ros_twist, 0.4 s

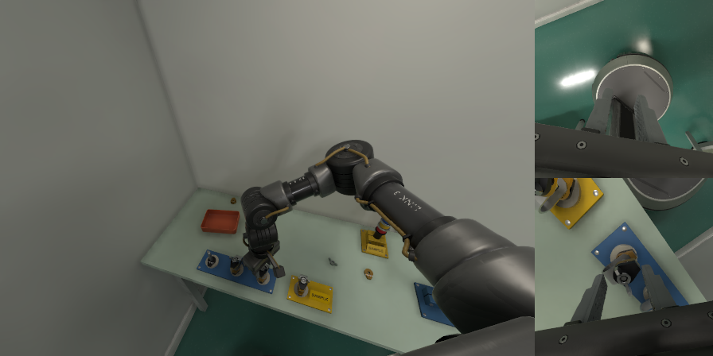R 418 -62 92, 0 0 -100, -57 82 0, 47. L 190 260 18, 0 0 -100, 50 -87 0, 30. Base. Camera 132 -17 749, 73 -15 -67, -21 -98 0

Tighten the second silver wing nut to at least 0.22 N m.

right_twist: {linear: {x: 0.000, y: 0.000, z: -0.001}, angular: {x: 0.00, y: 0.00, z: 2.02}}
right_gripper: {position: 0.047}
left_twist: {linear: {x: 0.000, y: 0.000, z: 0.000}, angular: {x: 0.00, y: 0.00, z: 0.00}}
left_gripper: {position: 0.030}
cmd_vel: {linear: {x: 0.000, y: 0.000}, angular: {z: 0.000}}
